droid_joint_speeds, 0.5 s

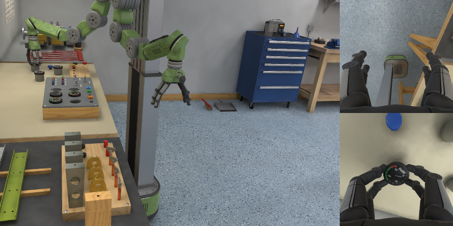R joints 39 15 24 62 134 128 -15, 458 -504 57, 0 0 -100, -35 94 0, 39, tips 20 -27 145, 18 28 146, -18 27 146, -18 -27 146. L joints 100 -7 69 50 60 -148 139, 4 632 169, 0 0 -100, 100 -3 0, 126, tips 18 74 147, 18 -74 147, -18 -74 147, -18 74 147. Torso joints 822. Base. Camera 599 1803 647, -42 -83 -37, -90 42 9

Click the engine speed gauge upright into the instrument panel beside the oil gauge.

[-0.02, -0.07, 0.19, 0.04, -0.18, 0.27, -0.17, 0.80, -0.001, -0.001, 0.002, 0.000, 0.000, 0.000, 0.000, 0.000, 0.000, 0.000, 0.000, 0.000, 0.00, 0.00, 0.00, 0.00, 0.00, 0.00, 0.00, 0.00, 0.000, 0.000, 0.000, 0.000, 0.000, 0.000, 0.000, 0.000, 0.000, 0.000, 0.000, 0.000, 0.000, 0.000, 0.000, 0.000]
